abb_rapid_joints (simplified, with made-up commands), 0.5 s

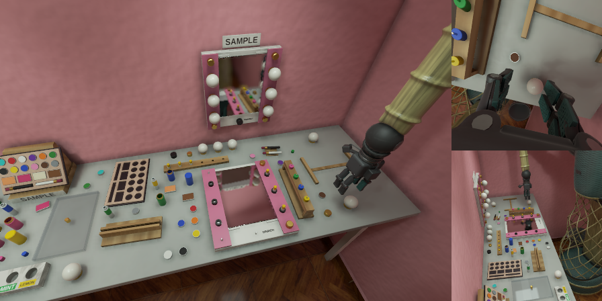R joints 129 36 -16 128 50 11 108, 438 -468 917, 0 0 -100, -27 -96 0, 62. Torso joints 844. Camera 255 126 1541, 62 -32 -72, -46 -89 0
MoveAbsJ [128.8,36.3,-15.7,128.0,49.8,11.3,107.8], v10, fine, tool0;
g_MoveTo 62.3;
Set_torso [844.4];

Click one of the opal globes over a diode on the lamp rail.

MoveAbsJ [127.7,40.3,-17.7,128.3,38.8,13.0,100.6], v100, fine, tool0;
Set_torso [845.7];
